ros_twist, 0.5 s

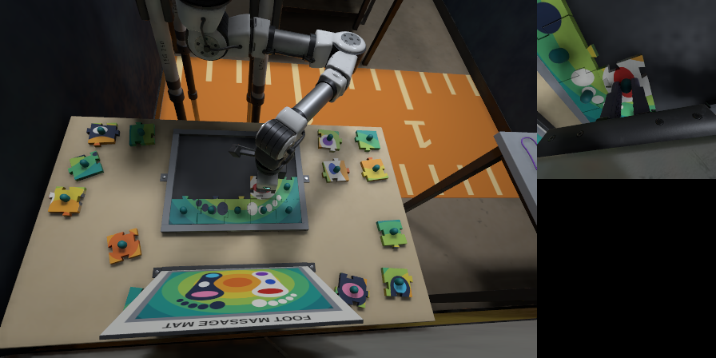R 575 150 36, 0 -1 -100, -99 10 0, 17. Base. Camera 880 69 711, -43 13 -89, 5 99 12

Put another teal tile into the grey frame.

twist: {linear: {x: 0.002, y: -0.002, z: 0.009}, angular: {x: 0.02, y: 0.00, z: 0.00}}
gripper: {position: 0.036}
cmd_vel: {linear: {x: 0.000, y: 0.000}, angular: {z: 0.000}}
